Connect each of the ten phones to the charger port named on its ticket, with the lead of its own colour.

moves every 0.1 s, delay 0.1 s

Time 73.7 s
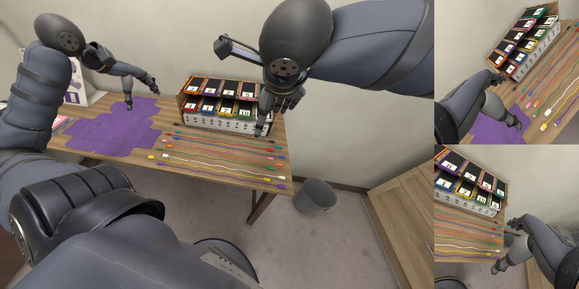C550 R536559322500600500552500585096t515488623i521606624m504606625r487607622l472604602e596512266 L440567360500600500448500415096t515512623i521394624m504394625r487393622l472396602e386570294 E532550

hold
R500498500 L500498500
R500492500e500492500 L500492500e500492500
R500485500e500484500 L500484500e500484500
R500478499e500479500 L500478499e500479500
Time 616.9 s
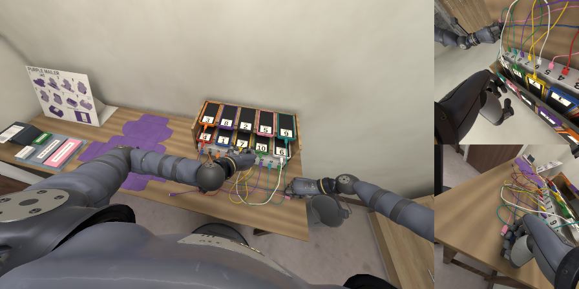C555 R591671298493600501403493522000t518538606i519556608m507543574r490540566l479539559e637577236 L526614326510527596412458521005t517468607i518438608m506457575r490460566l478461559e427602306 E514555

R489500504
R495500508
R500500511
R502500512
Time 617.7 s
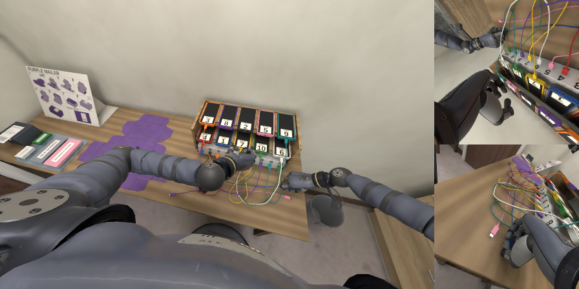C555 R589671304493600501403493522000t518538606i519556608m507543574r490540566l479539559e635579241 L526614326510527596412458521005t517468607i518438608m506457575r490460566l478461559e427602306 E514555

R517493490
R520492487
R520492487
R518493489
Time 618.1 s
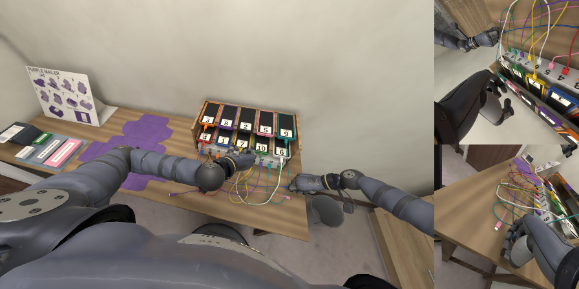C555 R597668300493600501403493522000t518538606i519556608m507543574r490540566l479539559e637576237 L526614326510527596412458521005t517468607i518438608m506457575r490460566l478461559e427602306 E514555

R512496493
R505498497
hold
hold
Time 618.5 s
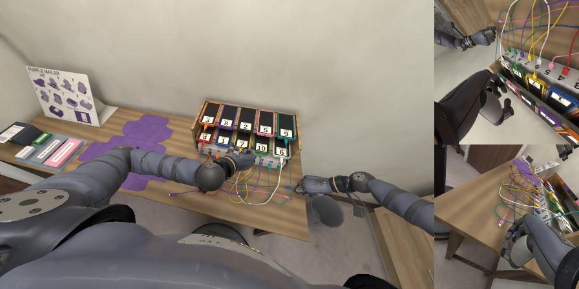C555 R601667298493600501403493522000t518538606i519556608m507543574r490540566l479539559e638574233 L526614326510527596412458521005t517468607i518438608m506457575r490460566l478461559e427602306 E514555

L500500500
hold
hold
R500500501
hold
R500500501
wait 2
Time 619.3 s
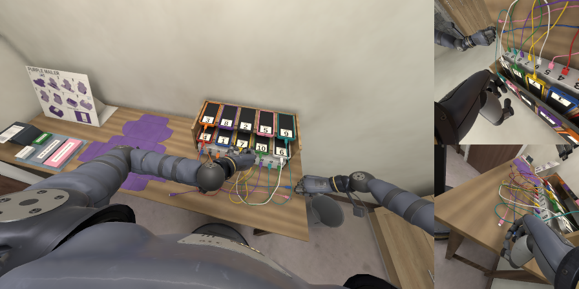C555 R601667298493600501403493522000t518538606i519556608m507543574r490540566l479539559e638574233 L526614326510527596412458521005t517468607i518438608m506457575r490460566l478461559e427602306 E514555

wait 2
Re498508494
Re497512490
Re496513490
Re496513491
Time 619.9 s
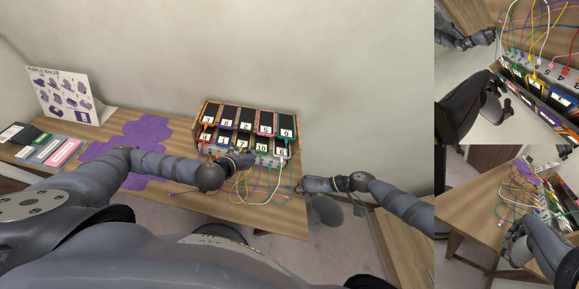C555 R601667298493600501403493522000t518538606i519556608m507543574r490540566l479539559e638577231 L526614326510527596412458521005t517468607i518438608m506457575r490460566l478461559e427602306 E514555

Re495514491
Re494514491
Re493515491
Re493515492
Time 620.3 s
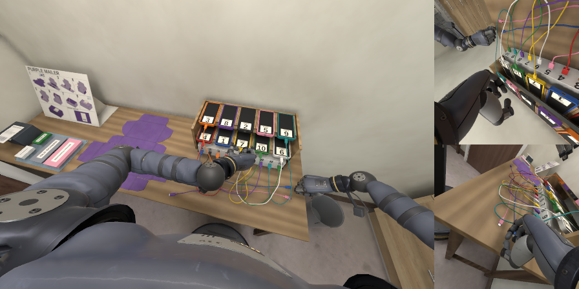C555 R601666298493600501403493522000t518538606i519556608m507543574r490540566l479539559e636582228 L526614326510527596412458521005t517468607i518438608m506457575r490460566l478461559e427602306 E514555

Re492516491
R500500500500501500500t500495500i500504500e491516491
R499501499500504500500t500491502i499509500e493512489
R499500499500508499500e497504489
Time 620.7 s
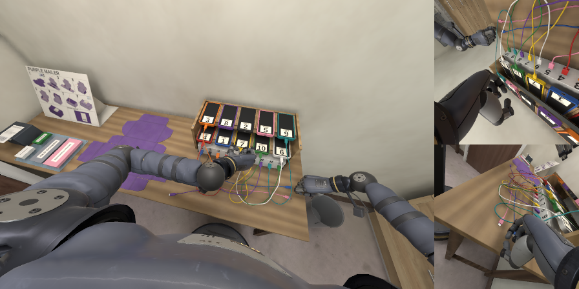C555 R601667298493600501403493523000t518536606i518558608m507543574r490540566l479539559e632589224 L526614326510527596412458521005t517468607i518438608m506457575r490460566l478461559e427602306 E514555

R499500498500511500500t500495500
R499500498501513500500
R498500498501516500500
R499500498500518500500
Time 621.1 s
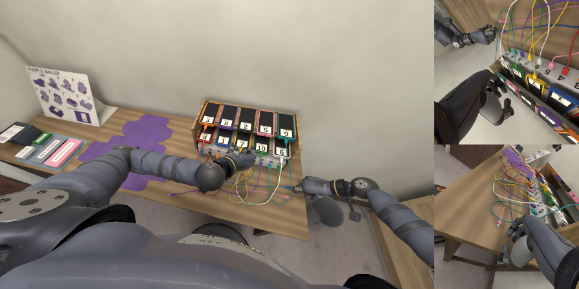C555 R600667297493600502407493537010t518529607i518565608m507543574r490540566l479539559e632590219 L526614326510527596412458521005t517468607i518438608m506457575r490460566l478461559e427602306 E514555

R499500497500518500500
R499500497500518500500
R499500497500518500500
R499501497500518500500
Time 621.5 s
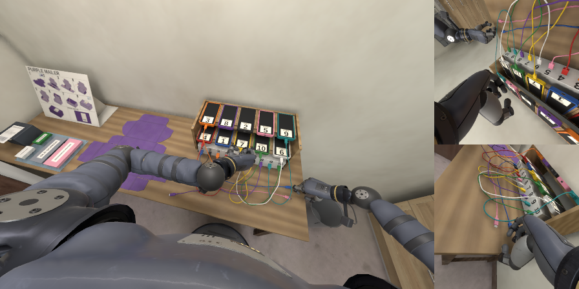C555 R600667296494600504420493560010t518529607i518565608m507543574r490540566l479539559e633586213 L526614326510527596412458521005t517468607i518438608m506457575r490460566l478461559e427602306 E514555

R498501497500518500500
R498500497500519500500
R498500497500519499500
R498500497500518500500
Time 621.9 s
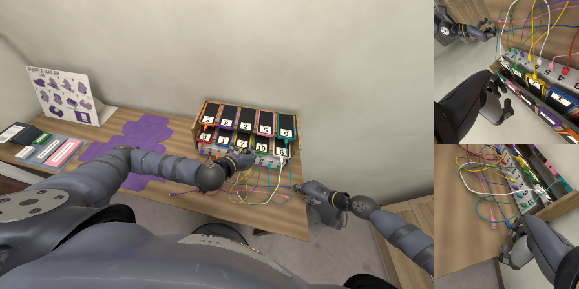C555 R600667295496600505442494581010t518529607i518565608m507543574r490540566l479539559e635581209 L526614326510527596412458521005t517468607i518438608m506457575r490460566l478461559e427602306 E514555

R497500497500518500500
R498500497500518500500
R498500497500519500500
R499501497500519500500
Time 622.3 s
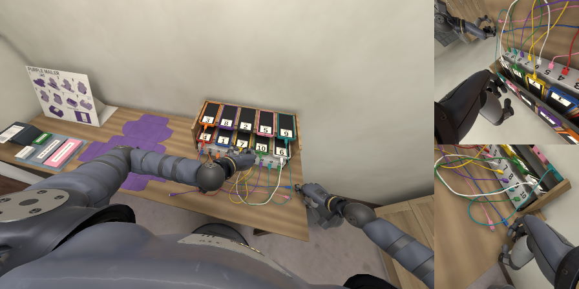C555 R599667294497600506465494593010t518529607i518565608m507543574r490540566l479539559e634582204 L526614326510527596412458521005t517468607i518438608m506457575r490460566l478461559e427602306 E514555

R499501497500519500500
R499500498500518499500
R499500497500518499500
R499501497500519499500
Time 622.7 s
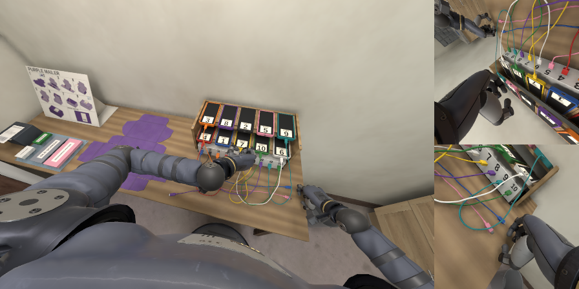C555 R598667293499600506491494599010t518529607i518565608m507543574r490540566l479539559e623593194 L526614326510527596412458521005t517468607i518438608m506457575r490460566l478461559e427602306 E514555

R499501497500519500500
R498500497500518500500
R498500498500515499500
R499501498500513499500
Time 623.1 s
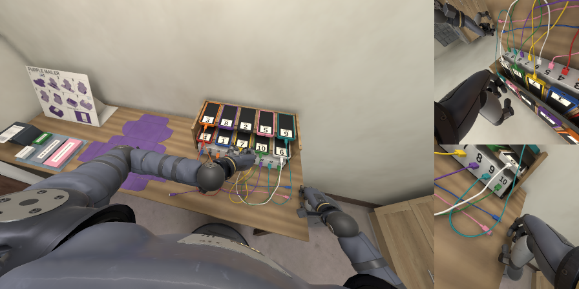C555 R598667292501600507518493598010t518529607i518565608m507543574r490540566l479539559e609605187 L526614326510527596412458521005t517468607i518438608m506457575r490460566l478461559e427602306 E514555

R499500499500511500500
R499500498500509500500
hold
R500500500500502500500
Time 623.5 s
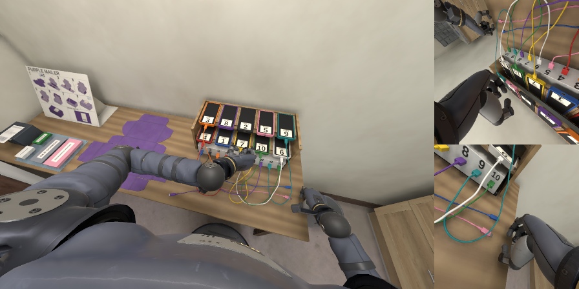C555 R598668291502600506533493594010t518529607i518565608m507543574r490540566l479539559e599611185 L526614326510527596412458521005t517468607i518438608m506457575r490460566l478461559e427602306 E514555

hold
hold
R496505501
R492510503
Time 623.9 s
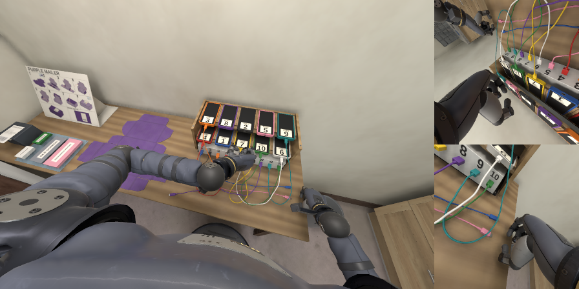C555 R598668291502600506534493594010t518529607i518565608m507543574r490540566l479539559e597612185 L526614326510527596412458521005t517468607i518438608m506457575r490460566l478461559e427602306 E514555

R489510504500500499500
R488508505
R488505504
R488502505
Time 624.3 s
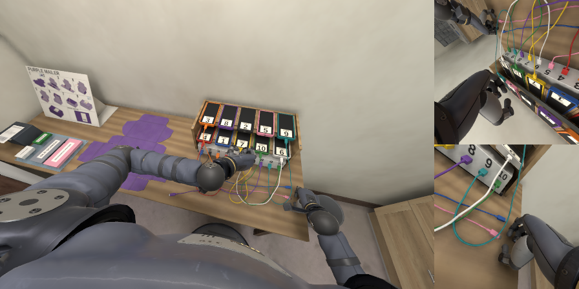C555 R593672293503600506534493594010t517529606i518565608m507543574r490540566l479539559e593615187 L526614326510527596412458521005t517468607i518438608m506457575r490460566l478461559e427602306 E514555

R487501505
R487501504
R488502503
R490502503e495504503
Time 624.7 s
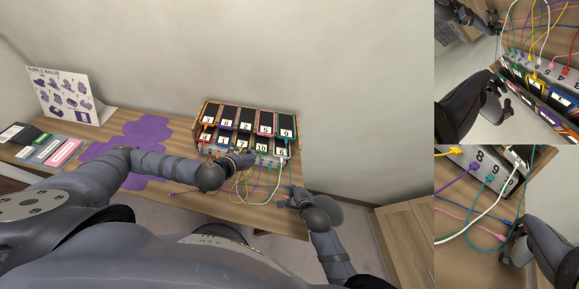C555 R589672294503600506534493594010t517529606i518565608m507543574r490540566l479539559e589618189 L526614326510527596412458521005t517468607i518438608m506457575r490460566l478461559e427602306 E514555

R491502503e496504503
R493503503e496504503
R495503502
Rt502499502
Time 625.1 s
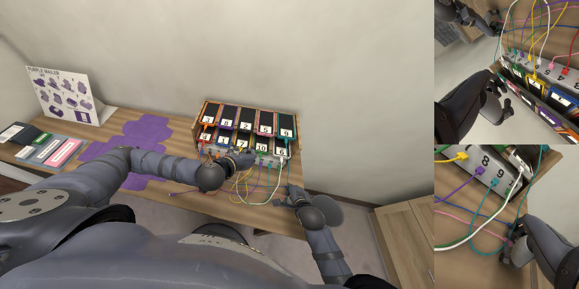C555 R585672296503600506534493594009t516530605i518565608m507543574r490540566l479539559e587619190 L526614326510527596412458521005t517468607i518438608m506457575r490460566l478461559e427602306 E514555

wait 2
Rt502504501i501495500
Rt501504501
Ri500495500
Ri500495500
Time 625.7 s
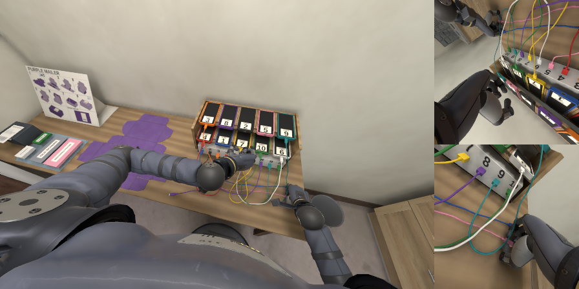C555 R584671296503600506533493594005t517532606i518561608m507543574r490540566l479539559e587619191 L527614326510527596412458521005t517468607i518438608m506457575r490460566l478461559e427602307 E514555

Ri500495500
Rt501499501i500499500
Rt501501500i500497499r500500499
Rt501503499i501496498m500500497r500500497l500500497
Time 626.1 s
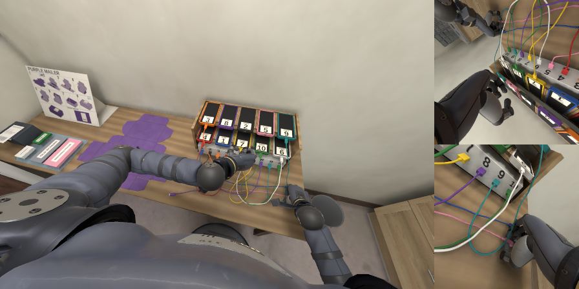C555 R584671296503600506534493594002t517533606i518558608m507543574r490540566l479539559e587619190 L527614326510527596412458521005t517468607i518438608m506457575r490460566l478461559e427602306 E514555

Rl501500497
Rt501503499i501496498m500500497r500500497
Rm500500497r500500497l501501498
hold
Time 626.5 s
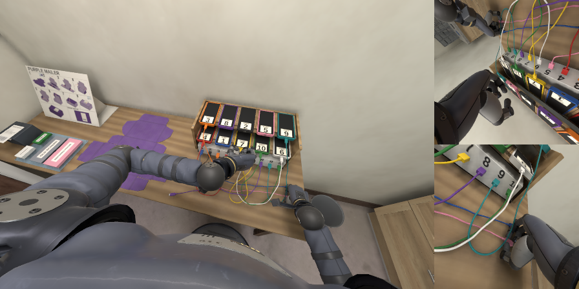C555 R584672296503600506534493594001t517534605i519557608m507543570r490540562l479539556e587619190 L527614326510527596412458521005t517468607i518438608m506457575r490460566l478461559e427602306 E514555

Rm500500497r500500497l500500498
Rm500500497l500500498
R502501499
R504499498m500501498r500501498l500501498
R507497497
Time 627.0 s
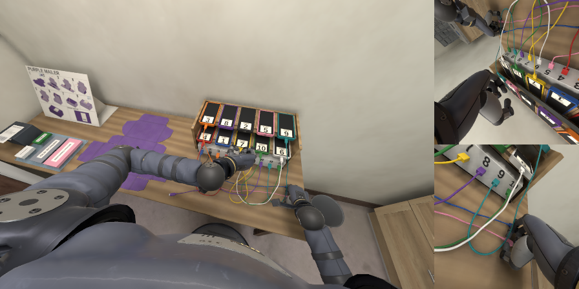C555 R585671296503600506534493594001t518534606i519557608m507543566r490540559l479540553e587619190 L527614326510527596412458521005t517468607i518438608m506457575r490460566l478461559e427602306 E514555

R507494497
R507493498i500495498m500500499r499502499
R507493498
R507494497
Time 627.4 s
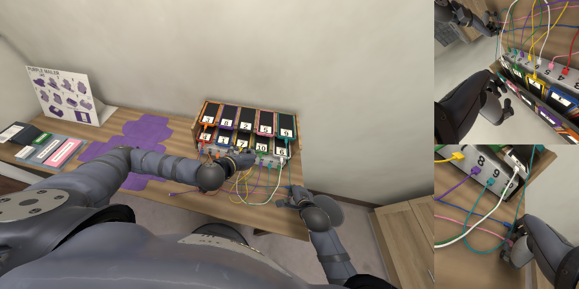C555 R588669295503600506534493594002t518534606i518557608m507544565r490542557l479541552e589618189 L526614326510527596412458521005t517468607i518438608m506457575r490460566l478461559e427602306 E514555

R507494497
R507494497
R507494498
R505496498
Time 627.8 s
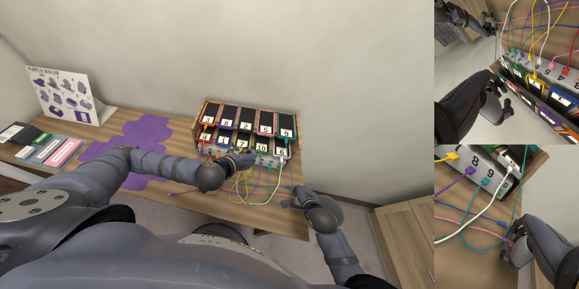C555 R591667294503600506533493594002t518534606i518557608m507544564r490542557l479541552e592616188 L526614326510527596412458521005t517468607i518438608m506457575r490460566l478461559e427602306 E514555

R502498499
hold
hold
R499499491t500505498i501493497m500500501 L498500500
R497498480t501512494i502488493r500500501l500500501 L495499500
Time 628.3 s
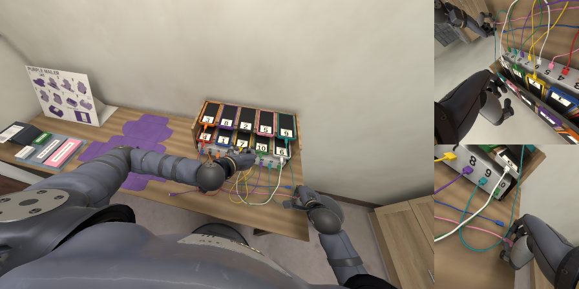C555 R592666293503600506534493594002t518534606i518557608m507544564r490542557l479541552e593615187 L526614326510527596412458521005t517468607i518438608m506457575r490460566l478461559e427602306 E514555

R493497469500499500500t502519489i504482488 L494499500
R488496461500496500500t503521487i505480486m500500499r500500499l500501500 L494499500
R480496457500490501500m500501498l500501499 L494499500
R472496459500485501500r500501498 L494499501
